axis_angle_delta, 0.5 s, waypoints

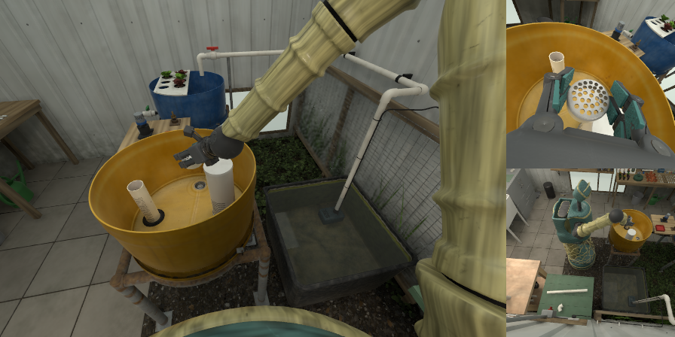R 705 119 1078, 60 56 -57, 69 -72 1, 65. Base. Head -9 41. Camera 133 -13 1496, 74 -11 -66, -15 -99 0

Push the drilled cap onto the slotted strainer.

position: 1.7 14.7 -6.7; rotation: 0.01 -0.07 1.00 15.3; gripper: 5.6
base: 0.0 0.0 0.0
head: 0.1 0.0
